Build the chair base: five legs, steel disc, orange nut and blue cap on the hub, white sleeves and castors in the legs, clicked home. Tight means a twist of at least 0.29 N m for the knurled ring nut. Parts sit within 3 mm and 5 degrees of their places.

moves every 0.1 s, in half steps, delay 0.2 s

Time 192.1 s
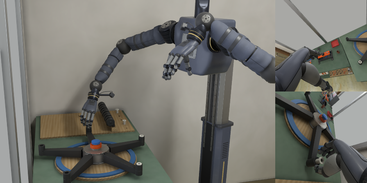C516 R432675708481598494500494400036t515521624i521572625m504573625r487573622l472575609e476576781 L536572574500600500585500552096t515512623i521394624m504394625r487393622l472396602e623565566

R491490529508498475500
R492502525508500477500
R497514514504500484500
R499520504
R501526502
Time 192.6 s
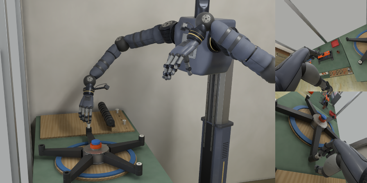C516 R431670714499600500500500400036t515521624i521572625m504573625r487573622l472575609e474572779 L536572574500600500585500552096t515512623i521394624m504394625r487393622l472396602e623565566

R501534502
R501540504i500502501
R502546507
R502548509i500504502
R502546509i500505502m499502502
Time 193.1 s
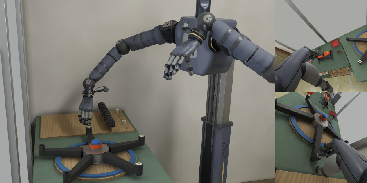C516 R431675713500600498500498400034t515521624i521569624m504571624r487573622l472575609e474577777 L537572574500600500585500552096t515512623i521394624m504394625r487393622l472396602e623565566

R502538509
Ri499507502m499503502
Ri500508502m500504502
hold
R501536511i500509502
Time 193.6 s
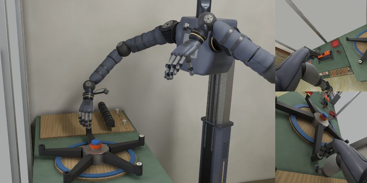C516 R431677713500600497500497400033t515521624i521569625m504570624r487573622l472575609e474580775 L537572574500600500585500552096t515512623i521394624m504394625r487393622l472396602e623565566

R502526509i500510502m500505503
R502516507
R501506502i500509502
R500496498i500508501
R500478498
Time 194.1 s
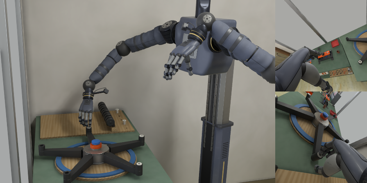C516 R431677714500600498500498400037t515521624i521573626m504573626r487573622l472575609e474579776 L536572574500600500585500552096t515512623i521394624m504394625r487393622l472396602e623565566

R502458499i500497499m500502500
R500436500i500494499m500498498
R500420500i500494499m500497498
R500416500e503444530
R500420500
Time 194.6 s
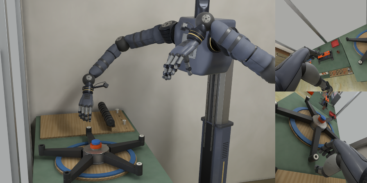C516 R431666714500600500500500400038t515521624i521575626m504574626r487573622l472575609e474572780 L536572574500600500585500552096t515512623i521394624m504394625r487393622l472396602e623565566

R500436500
R500456500
R500478500
hold
hold
